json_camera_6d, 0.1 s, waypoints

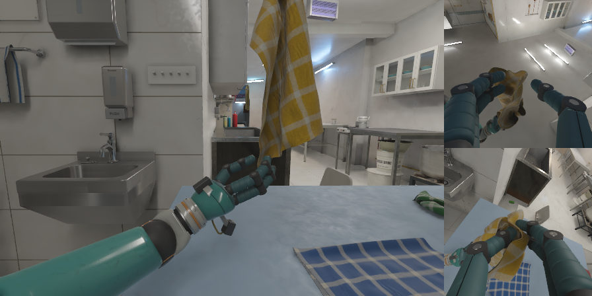R 126 -335 373, 4 45 89, 87 -46 19, 0, tips 0 -9 146, 12 4 148, -12 6 147. L 71 32 437, 78 -54 33, -47 -14 87, 39, tips 0 29 146, 12 -28 147, -12 -28 146. Base. Head 0 9. Camera 1106, 0 -99 -15
{"right": {"position": [0.126, -0.335, 0.373], "rotation": [-0.495, -0.769, 0.404, 0.868, -0.458, 0.192], "gripper": 0.000, "thumb": [0.000, -0.009, 0.146], "index": [0.012, 0.004, 0.148], "middle": [-0.012, 0.006, 0.147]}, "left": {"position": [0.071, 0.032, 0.437], "rotation": [0.421, 0.833, 0.360, -0.471, -0.138, 0.871], "gripper": 0.039, "thumb": [0.000, 0.029, 0.146], "index": [0.012, -0.028, 0.147], "middle": [-0.012, -0.028, 0.146]}, "base": [0.000, 0.000, 0.000], "head": [-0.002, 0.149]}

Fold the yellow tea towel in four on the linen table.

{"right": {"position": [0.126, -0.335, 0.373], "rotation": [-0.497, -0.769, 0.403, 0.867, -0.460, 0.192], "gripper": 0.000, "thumb": [0.000, 0.018, 0.130], "index": [0.012, -0.018, 0.135], "middle": [-0.012, -0.015, 0.136]}, "left": {"position": [0.071, 0.032, 0.437], "rotation": [0.417, 0.835, 0.359, -0.474, -0.137, 0.870], "gripper": 0.040, "thumb": [0.000, 0.028, 0.146], "index": [0.012, -0.028, 0.147], "middle": [-0.012, -0.027, 0.146]}, "base": [0.000, 0.000, 0.000], "head": [-0.002, 0.155]}
